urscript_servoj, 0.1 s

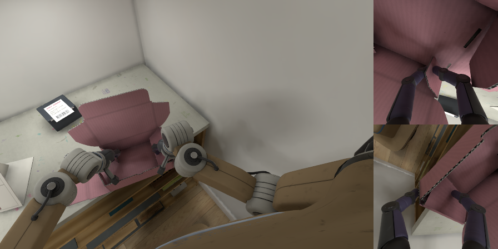R joints 12 -1 -38 95 37 -88 -39, 403 -119 43, 31 7 -95, 73 63 28, 66, tips 0 -41 146, 0 41 147. L joints 27 3 -41 74 -16 -62 -14, 496 65 32, 49 -17 -85, -23 92 -32, 0, tips 0 0 141, 0 -11 148. Torso joints 591. Base. Head -27 52. Camera 83 -34 654, 55 -28 -79, -46 -89 0
servoj([0.2159, -0.0158, -0.6608, 1.6524, 0.6512, -1.5313, -0.6777]) # right
rq_move(122) # right
set_thumb([0.000, -0.041, 0.146]) # right
set_index([0.000, 0.041, 0.147]) # right
servoj([0.4710, 0.0468, -0.7098, 1.2850, -0.2716, -1.0814, -0.2487]) # left
rq_move(255) # left
set_thumb([0.000, 0.000, 0.141]) # left
set_index([0.000, -0.011, 0.148]) # left
set_torso([0.591])
set_base([0.000, 0.000, 0.0000])
set_head([-0.4740, 0.9049])

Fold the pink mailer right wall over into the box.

servoj([0.2154, 0.0076, -0.6824, 1.6593, 0.6191, -1.5120, -0.7099]) # right
rq_move(128) # right
set_index([0.000, 0.038, 0.147]) # right
servoj([0.4788, 0.0415, -0.7203, 1.2285, -0.2718, -1.0592, -0.2591]) # left
set_thumb([0.000, -0.016, 0.132]) # left
set_index([0.000, 0.030, 0.119]) # left
set_base([0.000, 0.000, 0.0001])
